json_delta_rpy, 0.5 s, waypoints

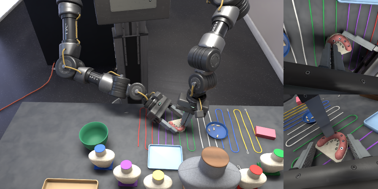R 616 98 18, 59 69 -43, 76 -65 0, 73. L 632 119 39, 2 -20 -98, -42 -89 18, 4. Camera 1187 -133 759, -71 11 -69, 17 99 -2

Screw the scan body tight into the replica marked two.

{"right": {"position": {"x": 0.5, "y": 0.1, "z": -1.1}, "rotation": {"roll": -0.1, "pitch": 0.2, "yaw": -0.1}, "grip": 0.55}, "left": {"position": {"x": 0.3, "y": 0.0, "z": -0.3}, "rotation": {"roll": 7.1, "pitch": -9.7, "yaw": -63.0}, "grip": 0.00}}
